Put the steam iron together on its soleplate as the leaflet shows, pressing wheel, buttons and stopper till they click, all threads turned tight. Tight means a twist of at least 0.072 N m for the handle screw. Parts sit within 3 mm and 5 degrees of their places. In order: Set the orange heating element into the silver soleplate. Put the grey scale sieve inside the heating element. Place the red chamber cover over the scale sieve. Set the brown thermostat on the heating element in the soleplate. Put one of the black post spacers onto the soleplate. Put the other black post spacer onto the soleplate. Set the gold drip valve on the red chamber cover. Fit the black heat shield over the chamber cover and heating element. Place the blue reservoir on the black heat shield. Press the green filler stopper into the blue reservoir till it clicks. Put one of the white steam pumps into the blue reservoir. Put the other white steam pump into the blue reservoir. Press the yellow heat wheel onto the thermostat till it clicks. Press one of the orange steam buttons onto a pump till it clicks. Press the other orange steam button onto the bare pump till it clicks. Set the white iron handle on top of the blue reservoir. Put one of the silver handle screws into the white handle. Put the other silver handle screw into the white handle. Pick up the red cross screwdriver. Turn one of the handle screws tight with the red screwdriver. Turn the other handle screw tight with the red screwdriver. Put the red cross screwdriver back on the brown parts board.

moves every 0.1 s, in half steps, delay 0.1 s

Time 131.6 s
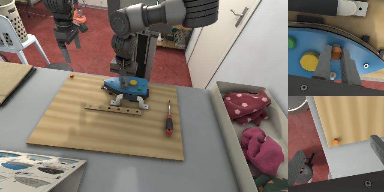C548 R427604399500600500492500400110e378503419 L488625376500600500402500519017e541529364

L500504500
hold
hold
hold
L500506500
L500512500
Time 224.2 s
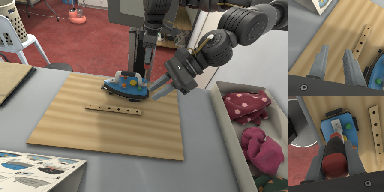C548 R513590382500600500482500402029e459491399 L514584327431571483476500597026e615526371

R502504502502638498500e489528480
R502504502502638500500
R502504500502638500500
R502504500502638500500
R502504498502640498500
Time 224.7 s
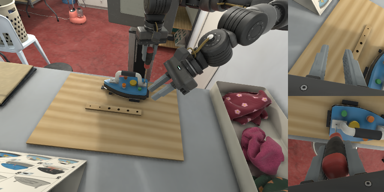C548 R513590382500600499402500482029e456498395 L514584327431571483476500597026e615526371

R500504498500640498500e494524488
R500504498500638498500e496508496
R500504498500638498500
R500504498500640500500e500500500
R500504498500640500500e500504498
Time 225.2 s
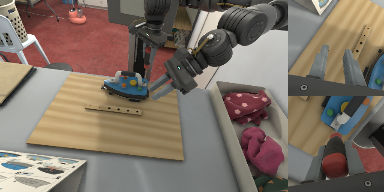C548 R513590382500600500440500580029e455502392 L514584327431571483476500597026e615526371

R500504498500638500500e502492504
R498504500500638500500
R498504498500638500500e498500500
R498504498500630500500e498500500
R498498498500588500500
